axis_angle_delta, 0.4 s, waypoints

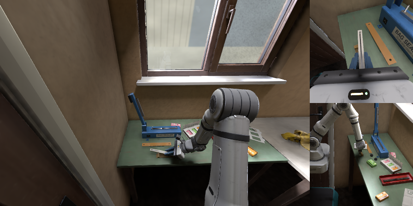R 451 147 42, 6 77 -64, 100 -8 0, 16. Camera 13 164 688, 85 13 -51, 15 -99 0

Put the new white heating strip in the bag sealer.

position: 0.9 0.1 7.8; rotation: -0.04 0.00 1.00 2.9; gripper: 1.1
